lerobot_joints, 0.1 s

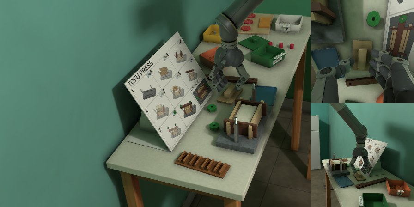R joints 15 47 -3 90 -9 49 -34, 644 -176 58, 2 0 -100, 100 3 2, 43, tips 0 -34 176, 30 32 178, 0 32 178, -30 32 178. Torso joints 852. Base. Camera -20 1197 1015, 51 -66 -55, -83 -54 -12
{"j1.pos": 14.9, "j2.pos": 46.6, "j3.pos": -2.8, "j4.pos": 90.4, "j5.pos": -9.5, "j6.pos": 49.0, "j7.pos": -33.7, "grip.pos": 28, "thumb_x.pos": 0.0, "thumb_y.pos": -34.0, "thumb_z.pos": 175.6, "index_x.pos": 30.3, "index_y.pos": 31.8, "index_z.pos": 178.2, "middle_x.pos": 0.0, "middle_y.pos": 31.9, "middle_z.pos": 178.1, "ring_x.pos": -30.3, "ring_y.pos": 32.2, "ring_z.pos": 178.0, "t1.pos": 851.6, "forward.pos": 0.0, "left.pos": 0.0, "turn_left.pos": 0.0}

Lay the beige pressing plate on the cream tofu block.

{"j1.pos": 15.0, "j2.pos": 47.0, "j3.pos": -2.7, "j4.pos": 90.5, "j5.pos": -9.2, "j6.pos": 48.3, "j7.pos": -33.6, "grip.pos": 28, "thumb_x.pos": 0.0, "thumb_y.pos": -34.1, "thumb_z.pos": 176.0, "index_x.pos": 30.3, "index_y.pos": 31.9, "index_z.pos": 178.2, "middle_x.pos": 0.0, "middle_y.pos": 32.1, "middle_z.pos": 178.2, "ring_x.pos": -30.3, "ring_y.pos": 32.5, "ring_z.pos": 178.5, "t1.pos": 851.5, "forward.pos": 0.1, "left.pos": 0.0, "turn_left.pos": 0.0}
